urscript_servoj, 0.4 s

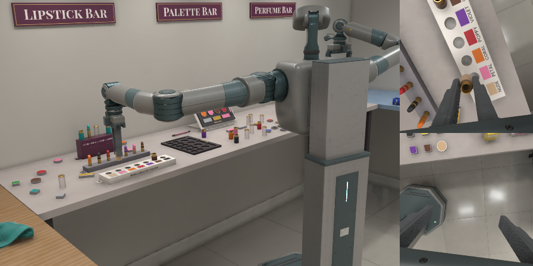R joints 161 80 -131 120 -65 110 -139, 381 -475 308, 0 0 -100, 0 -100 0, 128. L joints 99 103 -95 90 -92 93 -103, 332 770 99, 0 -1 -100, -100 0 0, 23. Torso joints 687. Base. Camera -1314 1193 622, 87 -42 -26, -45 -89 -3
servoj([2.8084, 1.3911, -2.2823, 2.0999, -1.1388, 1.9155, -2.4313]) # right
rq_move(0) # right
servoj([1.7281, 1.7912, -1.6621, 1.5659, -1.5987, 1.6305, -1.7945]) # left
rq_move(208) # left
set_torso([0.687])
set_base([0.000, 0.000, 0.0000])

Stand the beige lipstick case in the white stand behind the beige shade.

servoj([2.8069, 1.3920, -2.2834, 2.1010, -1.1410, 1.9142, -2.4316]) # right
servoj([1.7602, 1.8061, -1.7007, 1.4060, -1.6251, 1.6148, -1.9682]) # left
rq_move(254) # left
set_torso([0.688])
set_base([0.000, 0.000, -0.0002])
